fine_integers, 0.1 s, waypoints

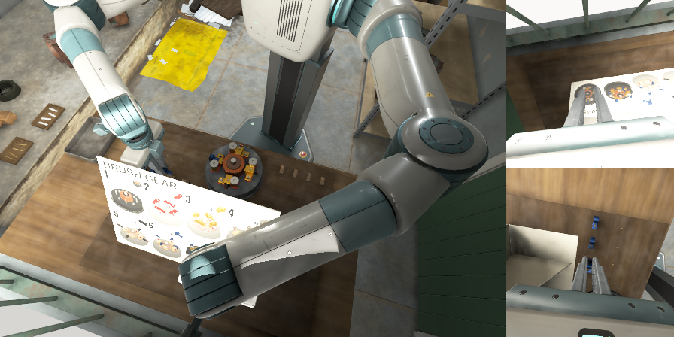R 628 -60 81, 0 0 -100, -94 -34 0, 11. L 750 300 165, 0 0 -100, 32 -95 0, 20. Base. Camera 729 333 746, -37 -23 -90, -58 81 3
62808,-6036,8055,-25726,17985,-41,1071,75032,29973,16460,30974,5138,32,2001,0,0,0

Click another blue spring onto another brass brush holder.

56322,-846,14424,-30321,8339,-59,0,75002,29970,16521,31006,5083,149,2001,30,11,2
